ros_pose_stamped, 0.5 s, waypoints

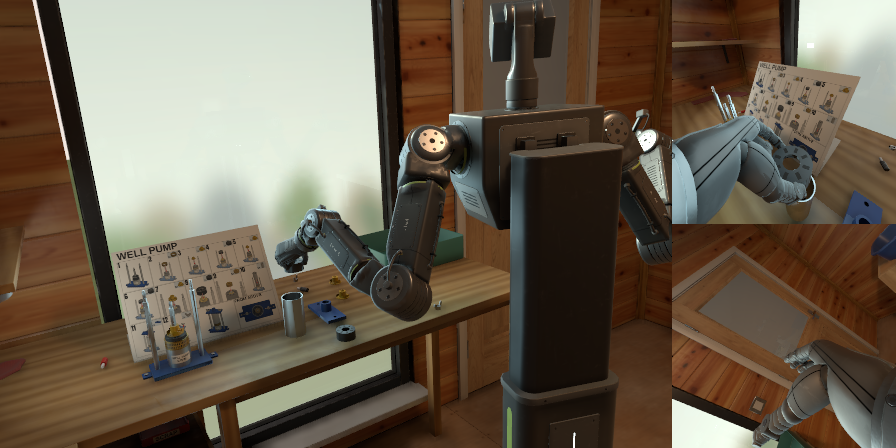R 399 -433 461, 75 65 12, 66 -74 -16, 81, tips 13 -10 103, 18 89 104, 3 90 105, -11 90 102, -24 88 86. L 314 496 218, 60 -14 -78, -22 -98 1, 31, tips 12 -9 105, 12 -67 105, 5 -38 53, -8 -36 47, -18 -35 43. Base. Camera -973 601 656, 95 -17 -26, -20 -98 -8
right_pose: {position: {x: 0.3989, y: -0.4333, z: 0.4608}, orientation: {x: -0.637, y: -0.181, z: -0.680, w: 0.316}}
right_gripper: {position: 0.0806}
right_thumb: {thumb_x: 0.0125, thumb_y: -0.0103, thumb_z: 0.1033}
right_index: {index_x: 0.0178, index_y: 0.0890, index_z: 0.1043}
right_middle: {middle_x: 0.0033, middle_y: 0.0896, middle_z: 0.1053}
right_ring: {ring_x: -0.0106, ring_y: 0.0899, ring_z: 0.1022}
right_little: {little_x: -0.0236, little_y: 0.0878, little_z: 0.0858}
left_pose: {position: {x: 0.3140, y: 0.4955, z: 0.2183}, orientation: {x: 0.939, y: -0.101, z: 0.326, w: 0.039}}
left_gripper: {position: 0.0312}
left_thumb: {thumb_x: 0.0122, thumb_y: -0.0086, thumb_z: 0.1045}
left_index: {index_x: 0.0121, index_y: -0.0671, index_z: 0.1053}
left_middle: {middle_x: 0.0054, middle_y: -0.0377, middle_z: 0.0529}
left_ring: {ring_x: -0.0082, ring_y: -0.0360, ring_z: 0.0467}
left_little: {little_x: -0.0185, little_y: -0.0354, little_z: 0.0429}
base: {forward: 0.0000, left: 0.0000, turn_left: 0.000}

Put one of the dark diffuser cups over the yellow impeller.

right_pose: {position: {x: 0.3989, y: -0.4333, z: 0.4610}, orientation: {x: -0.637, y: -0.181, z: -0.680, w: 0.315}}
left_pose: {position: {x: 0.2558, y: 0.6272, z: 0.2375}, orientation: {x: 0.943, y: 0.057, z: 0.327, w: -0.017}}
left_gripper: {position: 0.0159}
left_thumb: {thumb_x: 0.0131, thumb_y: -0.0186, thumb_z: 0.1036}
left_index: {index_x: 0.0132, index_y: -0.0566, index_z: 0.1045}
left_ring: {ring_x: -0.0083, ring_y: -0.0361, ring_z: 0.0464}
left_little: {little_x: -0.0181, little_y: -0.0350, little_z: 0.0429}
base: {forward: -0.0001, left: 0.0000, turn_left: 0.000}
